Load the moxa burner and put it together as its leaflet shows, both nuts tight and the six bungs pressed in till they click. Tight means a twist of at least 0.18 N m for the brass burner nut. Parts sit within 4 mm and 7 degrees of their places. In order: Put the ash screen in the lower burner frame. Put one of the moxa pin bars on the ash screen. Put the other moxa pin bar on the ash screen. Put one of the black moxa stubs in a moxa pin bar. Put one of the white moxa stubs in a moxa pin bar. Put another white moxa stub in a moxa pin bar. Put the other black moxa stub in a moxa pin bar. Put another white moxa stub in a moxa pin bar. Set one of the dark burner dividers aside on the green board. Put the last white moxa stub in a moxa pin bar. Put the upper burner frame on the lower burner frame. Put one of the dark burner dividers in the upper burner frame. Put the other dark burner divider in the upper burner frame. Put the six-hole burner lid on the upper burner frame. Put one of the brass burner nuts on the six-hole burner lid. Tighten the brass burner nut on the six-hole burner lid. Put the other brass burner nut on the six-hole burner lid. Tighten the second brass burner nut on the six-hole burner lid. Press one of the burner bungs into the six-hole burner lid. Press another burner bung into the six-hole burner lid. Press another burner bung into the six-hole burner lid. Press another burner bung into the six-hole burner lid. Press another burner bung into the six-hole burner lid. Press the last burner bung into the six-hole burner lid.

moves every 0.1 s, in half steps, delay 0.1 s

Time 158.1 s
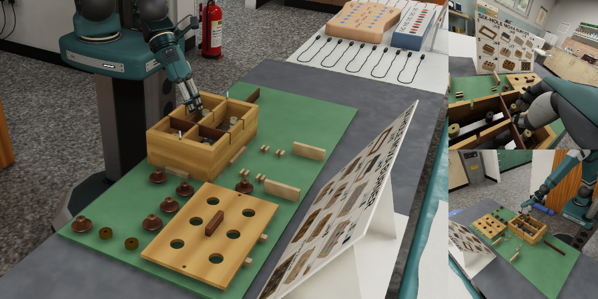C532 R487628506535594499517493402016t515531625i524563626m506562625e425522589

hold
hold
R511500518499492504500
R523500539498484507500
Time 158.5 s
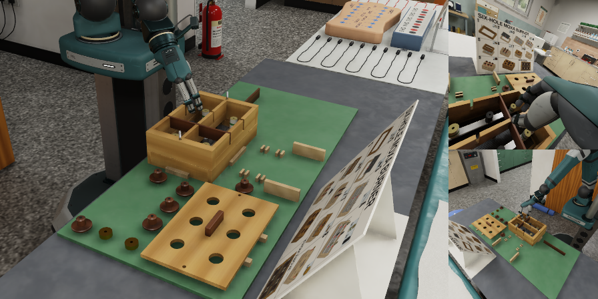C532 R486628506535594499517493402016t515531625i524563626m506562625e425522589

R534498559497476511500
R541498570497470513500
R545500577497468513500
R548500578497468513500
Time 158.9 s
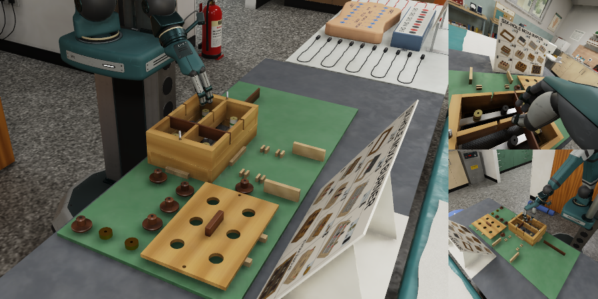C532 R493628517527596502534493406016t515531625i524563626m506562625e426521593

R548498578497466511500
R547498576495466512500
R546500579495466512500
R546502579497466511500
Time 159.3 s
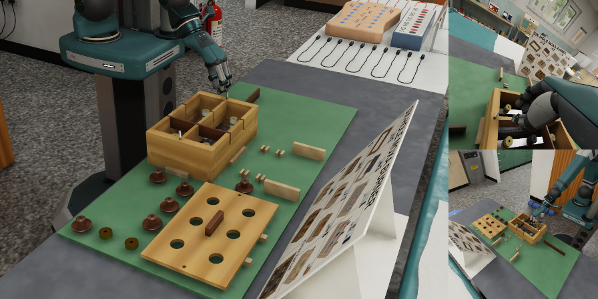C532 R501628533517598504556494418016t515531625i524563626m506562626e426519598

R545506577497466511500
R547512575494466510500
R547522576494466510500
R545534575494466510500
